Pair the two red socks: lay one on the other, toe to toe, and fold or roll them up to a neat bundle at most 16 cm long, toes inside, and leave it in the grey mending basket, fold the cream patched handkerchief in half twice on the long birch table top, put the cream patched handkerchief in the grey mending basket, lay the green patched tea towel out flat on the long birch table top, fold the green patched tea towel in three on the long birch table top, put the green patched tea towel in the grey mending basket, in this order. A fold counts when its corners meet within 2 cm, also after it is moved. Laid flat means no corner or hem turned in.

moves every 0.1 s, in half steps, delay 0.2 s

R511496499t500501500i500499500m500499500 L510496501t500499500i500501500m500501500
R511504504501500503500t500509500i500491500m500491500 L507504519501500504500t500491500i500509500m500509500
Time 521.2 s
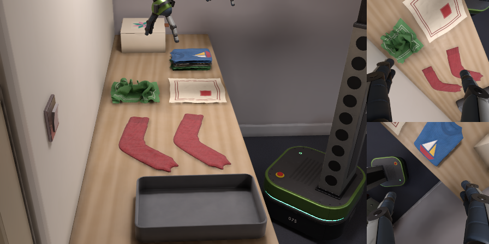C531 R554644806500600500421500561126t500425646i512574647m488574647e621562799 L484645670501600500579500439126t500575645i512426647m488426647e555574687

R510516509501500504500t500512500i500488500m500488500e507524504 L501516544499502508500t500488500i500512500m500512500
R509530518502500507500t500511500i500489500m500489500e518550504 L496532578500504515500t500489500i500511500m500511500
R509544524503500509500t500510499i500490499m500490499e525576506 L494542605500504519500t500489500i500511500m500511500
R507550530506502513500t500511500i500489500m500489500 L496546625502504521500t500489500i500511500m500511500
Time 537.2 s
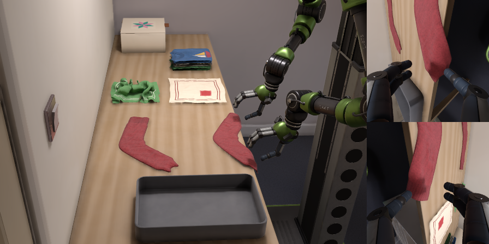C531 R568715639424564494436423495064t500459646i512540647m488540647e643626705 L573715565424564494564576504064t500542646i512460647m488460647e640632496

hold
hold
hold
R499502498 L498502501
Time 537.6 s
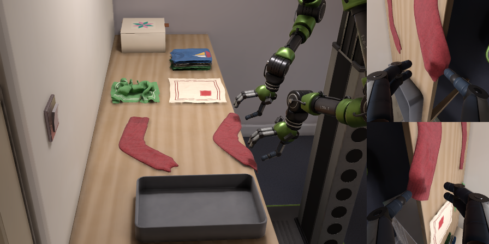C531 R568715639423564494436423495064t500459646i512540647m488540647e642626705 L574715565424564494564577504064t500542646i512460647m488460647e639632496

R499502498
hold
hold
R507518500 L507518500
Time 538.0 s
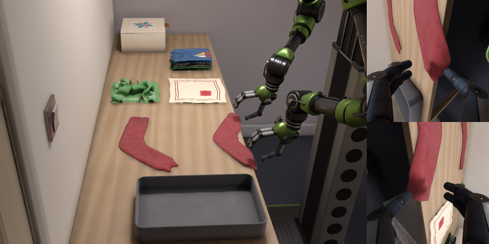C531 R568715639423564494436423495064t500459646i512540647m488540647e642627705 L574715565424565494564576504064t500542646i512460647m488460647e640632496

R513538502 L513538502
R510560501 L510560501
R500568500 L497568499
R478556499 L477556497
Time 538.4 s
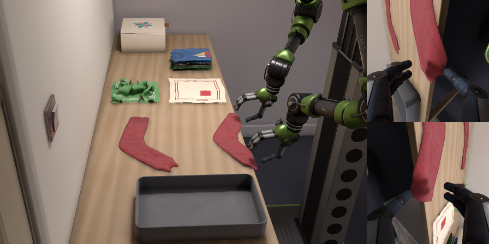C531 R569719639423564494436423495064t500459646i512540647m488540647e640627706 L575719565424564494564577504064t500542646i512460647m488460647e638632496

R460536496t500504500i500496500m500496500 L461536497t500496500i500504500m500504500
R456514496t500505500i500495500m500495500 L459514497t500495500i500505500m500505500
R466502497t500505500i500495500m500495500 L465504495i500505500m500505500
Rt500505500i500495500m500495500 L479498496t500495500i500505500m500505500
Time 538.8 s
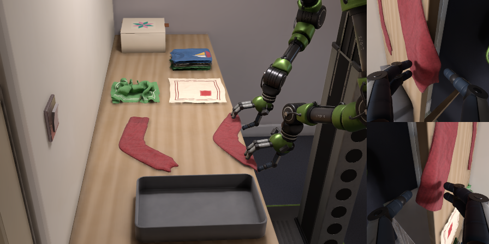C531 R565728638423564494436423495061t500460646i512538647m488538647e642631698 L571728565424564494564576504061t500540646i512462647m488462647e640635502

R493496500t500505500i500495500m500495500 L492496498t500495500i500505500m500505500
R500496500t500505500i500495500m500495500 L501494502t500495500i500505500m500505500
R503494501t500505500i500495500m500495500 L505494501t500494500i500505500m500505500
R505494501t500505500i500495500m500495500 L505494501t500494500i500505500m500505500
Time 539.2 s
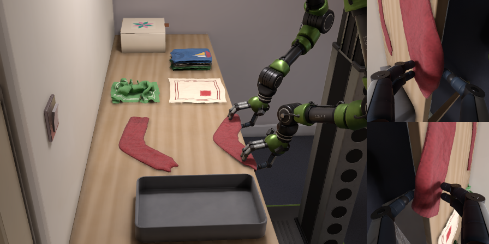C531 R562727638423564494436423495049t500466646i512533647m488533647e647633690 L567727565424565494564576504050t500534646i512467647m488467647e645636508

R505494501t500505500i500495500m500495500 L506494499t500494500i500505500m500505500
R507494500t500505500i500495500m500495500 L504494500t500494500i500505500m500505500
Rt500505500i500495500m500495500 L504496500t500494500i500505500m500505500
R505496501t500505500i500495500m500495500 L505496501t500494500i500505500m500505500
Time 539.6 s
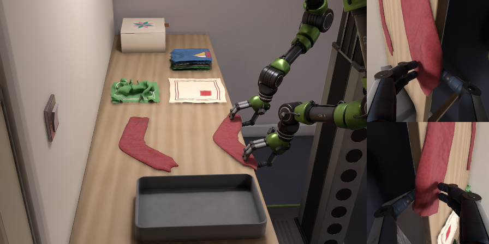C531 R563726638423564494436423495038t500472646i512527647m488527647e647632692 L568726565424564494564576504037t500528646i512473647m488473647e644636506

R505496501t500505500i500495500m500495500 L505496501t500494500i500505500m500505500
R505494501t500505500i500495500m500495500 L505494501t500494500i500505500m500505500
R504494500t500505500i500495500m500495500 L505494501t500494500i500505500m500505500
R504494500t500505500i500495500m500495500 L504494500t500494500i500505500m500505500
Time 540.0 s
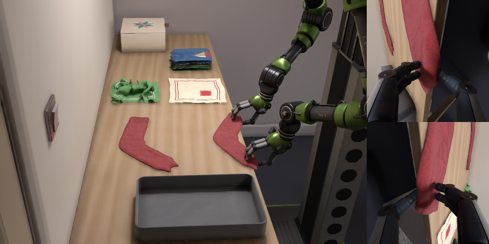C531 R564726638423564494436423495026t500478646i512521647m488521647e647631693 L569726565424565494564576504024t500520646i512479647m488479647e643635505

R504494500t500505500i500495500m500495500 L504494500t500494500i500505500m500505500
R505494501t500505500i500495500m500495500 L504496500t500494500i500505500m500505500
R505496501t500505500i500495500m500495500 L507496500t500494500i500505500m500505500
R507496500t500505500i500495500m500495500 L507496500t500494500i500505500m500505500
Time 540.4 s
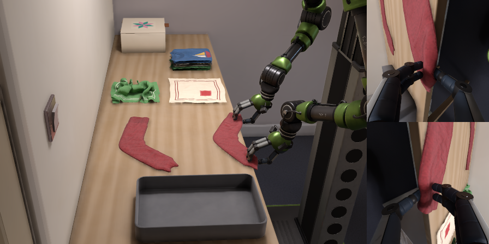C531 R565725638423564494436423495015t500484646i512516647m488516647e646631695 L570725565424564494564576505012t500513646i512484647m488484647e643635504

R504494500t500505500i500495500m500495500 L507494500t500494500i500506500m500505500
R504490500t500505500i500495500m500495500 L503490501t500494500i500506500m500506500
R500484500t500505500i500495500m500495500 L500482500t500494500i500506500m500506500
R487458498501500497500t500506500i500494500m500494500 L486458499501500497500t500495499i500507499m500506499
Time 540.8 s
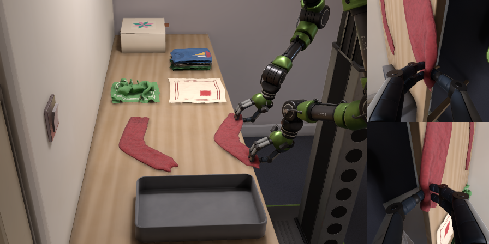C531 R566724638423564494436423495004t500490646i512510647m488510647e645630697 L571724565424564494564576504000t500507646i512490647m488490647e642634502

R471428498501500495500t500506500i500494500m500494500 L473430497500498496500t500497499i500508499m500508499
R456402496500500493500t500503499i500493499m500493499 L456404496500498493500t500497498i500509498m500509498
R447390497500500493500t500508496i500494497m500493497 L446390495500500493500i500504498
R439386495500500493500t500518491i500486493m500485493 L437384496500500493500t500485493i500510495m500510495
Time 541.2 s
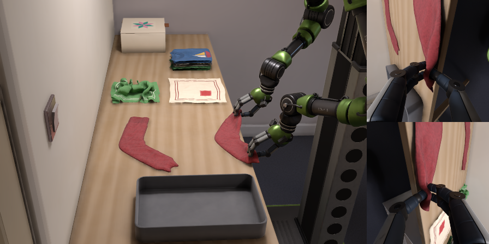C531 R563716638425566494435425495000t500492647i512507648m488508649e649629695 L569716565425566494566575505000t500507648i512492649m488492648e645634503

R430388495501500495500t500527485i500480489m500479489 L430388495t500475487i500517491m500516491
R415404494501500495500t500529483i500477488m500477488 L415404494500500496500t500469481i500523487m500522487
R399422495 L402422491i500523488m500522488
R385440494501502497500 L385440491
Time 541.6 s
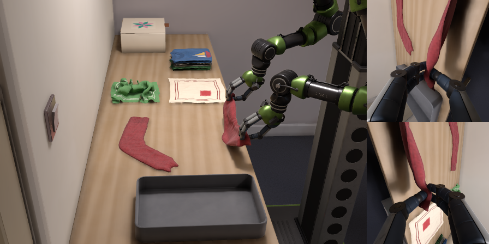C531 R553697637428569494431427495000t500494646i512506648m488506648e656631682 L558697564428569495569572505000t500506647i512493648m488493648e655635514

R378454491501500497500 L378452491499498498500t500471482
R391464493 L391464493
R415474494 L414474493499500498500
R450484497 L450484495
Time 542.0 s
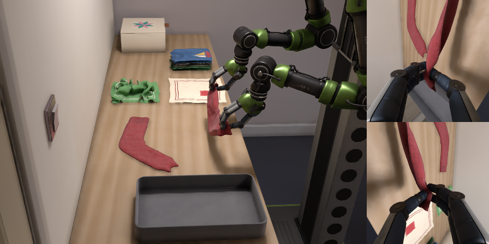C531 R534687636429570494430429495000t500494646i512506648m488506648e645640668 L539687563429570495570571505000t500506647i512493648m488493648e648642531

R480492498500502500500 L480492498500500500500
R497496499 L497496499
L503498501
hold
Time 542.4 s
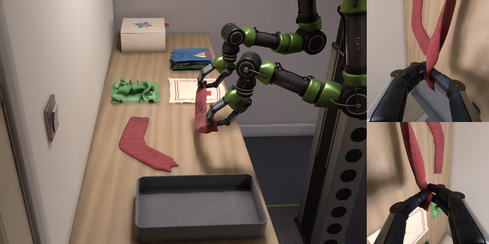C531 R525684635429571495430429495000t500494646i512506648m488506648e634645662 L530684562429571494571571505000t500506647i512493648m488493648e638646537

hold
hold
hold
hold
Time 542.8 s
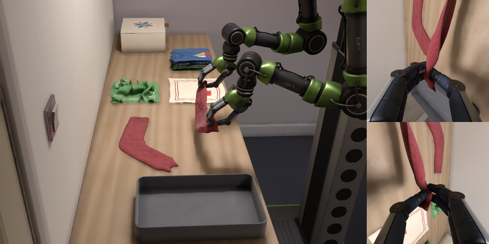C531 R525684635429571495430429495000t500494646i512506648m488506648e634645662 L530684562429571494570571505000t500506647i512493648m488493648e638646537

hold
R485500498500498500500 L489500497500498500500
R463502492500494500500 L474502495500496500500
R426506486500492500500 L449506488500492500500
R400508480498488501500 L427508483501490502500
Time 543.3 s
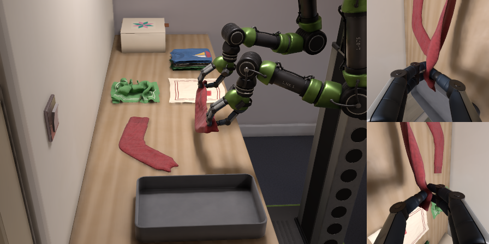C531 R525684635429571495430429495000t500494646i512506648m488506648e633645662 L530684562429571494570571505000t500506647i512493648m488493648e638646537

R379508476499488503500 L413508479501488502500
R374508475499486503500 L409508480501486502500
R373506473501486502500 L409508480499486503500
R375506474499486503500 L409508480499486503500
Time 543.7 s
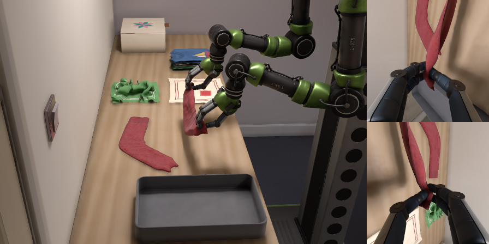C531 R510686632429570490430429491000t500494646i512506648m488506648e619648657 L519685559429570491570571509000t500506647i512493648m488493648e629648541

R375506474499486503500 L409508480499486503500
R375506474499486503500 L410508481499486503500
R374506472499486503500 L408508482499486503500
R374508472499486503500 L408508482499486503500
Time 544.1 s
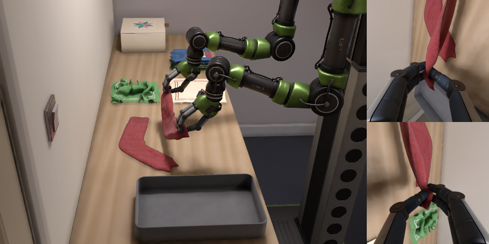C531 R488687628430569484432428485000t500494646i512506648m488506648e599648652 L503687556430569485568572515000t500506647i512493648m488493648e614649545

R374508472499486503500 L408506482499486503500
R374506472499486503500 L408506482499486503500
R374506472499486503500 L408506482499486503500
R378508470499486503500 L410508481499486503500
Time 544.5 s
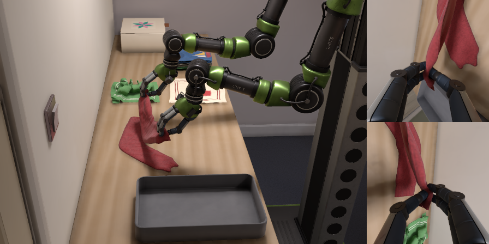C531 R466689623430568478435427480000t500494646i512506648m488506648e578643648 L487689552430568479565573520000t500506647i512493648m488493648e600647547

R386516465500488504500t500527484 L416516476498488501500
R401526459500490507500 L425526468500490500500
R441542458 L454542465
R482554466501498502500 L489554469502498496500
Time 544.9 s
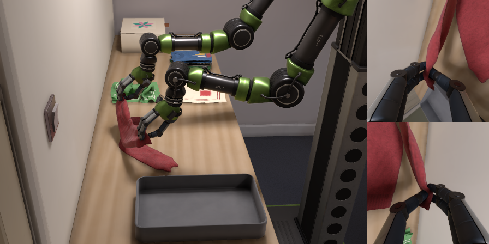C531 R444691617431567472438426475000t500494646i512506648m488506648e556632645 L471691549431567473563574525000t500506647i512493648m488493648e584643549

R533562490503500494500i500477488 L534562491503500494500
R570562517505498485500 L570562517506500490500
R590562538506498483500 L590564538506500490500
R593564547506498483500 L590564546506500490500
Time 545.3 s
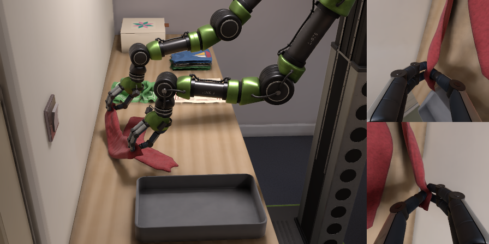C531 R437699612431566471439425473000t500494646i512507648m488506648e546624641 L466699544434569471564572527000t500506647i512493648m488493648e579641548

R581562550 L578562549502500492500
R565558547503500494500 L564558548501500495500
R549546543 L549548543
R536534537t500526484i500478488m500478488 L538536536i500522488
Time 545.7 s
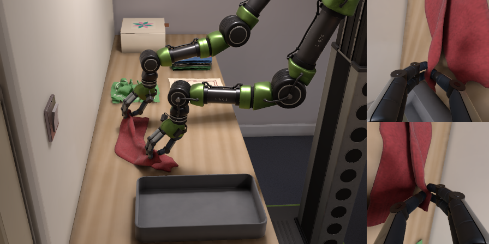C531 R452711619438574472433432470000t500494646i512507648m488506648e556632644 L481710551438574473568568529000t500506647i512493648m488493648e589644548

R525520527t500516490i500487492m500488492 L527520526t500482489i500513493m500512493
R519508517t500495497i500505497m500506497 L519508517t500504497i500495498m500494498
R514500508t500480500i500518499m500518499 L515500510t500519499i500483499m500482499
R513496506t500477501i500520500m500520500 L510494506t500523500i500480500m500480500
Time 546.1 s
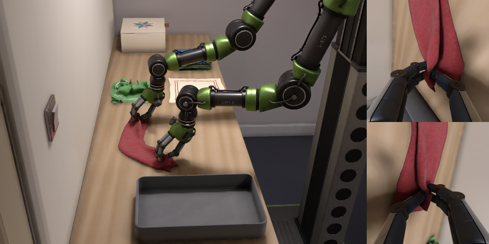C531 R459718625439574473432433470000t500494646i512507647m488506648e562636647 L488718557439574473568567529000t500506647i512493648m488493647e593646549

R510494506t500481501i500517501m500517501 L509492504
R509492504t500492500i500507500m500508500 L509492504t500508500i500492500m500493500
R512488505t500499500i500502500m500502500 L512490505i500498500
R517484506 L517486506
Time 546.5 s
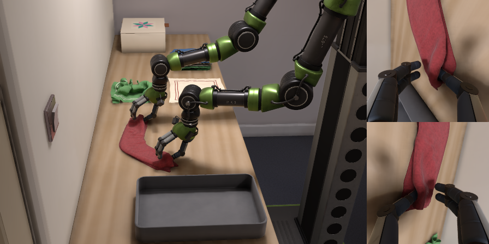C531 R461718627439574473432433470033t500474645i512524646m488524646e564637648 L490717559439574473568567529033t500526646i512476647m488476647e595646549

R528476509 L527476510t500499500
R537466511499502498500 L537466515502502499500
R544456507501508495500 L540456520501508495500
R547448498503516489500 L540450525503516489500
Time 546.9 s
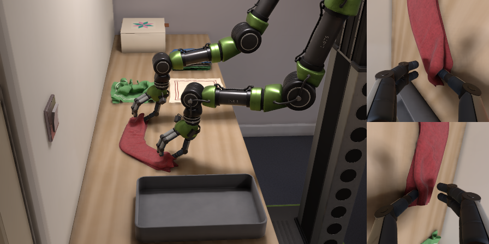C531 R463715628439575473432433470037t500473645i512526646m488526646e568639649 L492715560439575474569567529037t500528645i512474647m488474646e597647549

R551444484504526484500 L535444528504524484500
R549442473506532478500 L532444530507530480500
R550442466506534475500 L529442529507534477500
R547444465505534474500 L528444528507534477500
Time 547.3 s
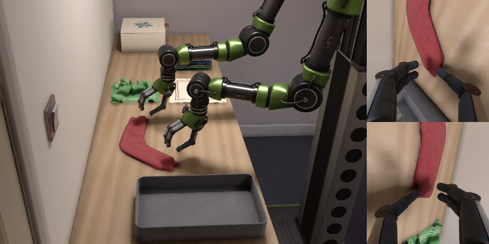C531 R471707628441578479426437475036t500473645i512526646m488526646e575642649 L499707564441578479574563525036t500527645i512474647m488474646e602647548

R539454472506528478500 L523454523505530481500
R530466480504522484500 L517466518504522486500
R517480490 L512480512502512492500
R510490497500506496500 L506490506
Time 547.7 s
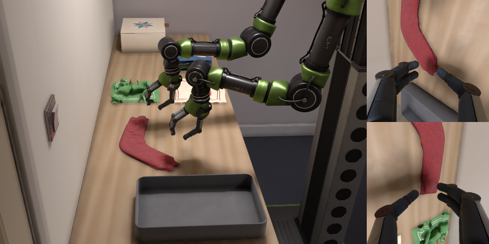C531 R479699623450586493414449489036t500473645i512526646m488526646e576642646 L504698569449586494585552512036t500527645i512474647m488474646e601647549

R504496500
hold
hold
hold
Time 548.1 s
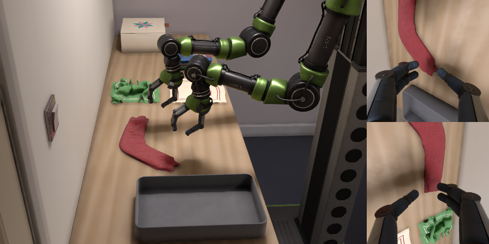C531 R481696621453588496412453493036t500473645i512526646m488526646e575642645 L505696571452587497587549507036t500527645i512474647m488474646e600647549

hold
R503498501 L503498498
hold
hold
L503498501
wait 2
R492506498t500493500i500507500m500507500 L492506498t500507500i500493500m500493500
R478514494499500503500 L478516494499502498500
R454530490499500505500 L453532488500502496500
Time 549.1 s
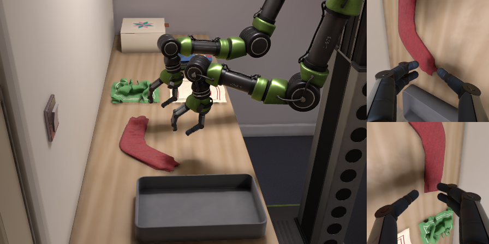C531 R481696621453588496412453493036t500473645i512526646m488526646e575642645 L505696570452587497587549507036t500527645i512474647m488474646e600647549

R435544485498500508500 L434546483
R419554481497500511500 L421558480499500494500
R413558479495500512500 L413562479499500494500
R415558478495500512500 L413562479499500494500
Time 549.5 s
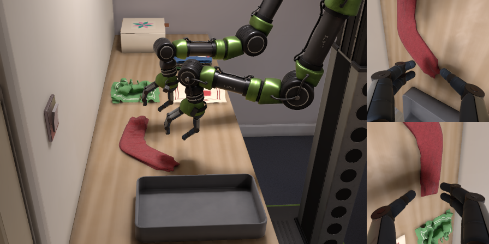C531 R475701620451587495413451494049t500466645i512533646m488533646e570639644 L499701569453588497588547507049t500533645i512467647m488467646e593646550

R421556480495500512500 L421558480501500495500
R440550485496500514500 L439552483500500496500
R459540489496500514500 L458542488
R481528495497500511500 L478528494
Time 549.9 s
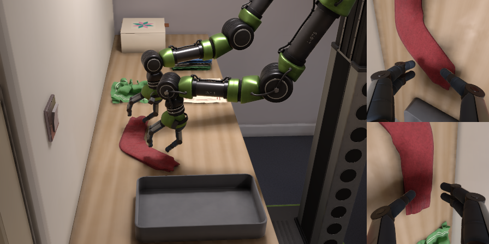C531 R459711616446584493416445495050t500466645i512533646m488533646e556631640 L483712565457590497590543506049t500534645i512467647m488467646e576640551

R494514497498498508500 L496516498
R507504496499494503500 L517506501500496500500
R514500489502490496500 L539502503500490500500
R525500480504482491500 L567500507500480500500t500501500
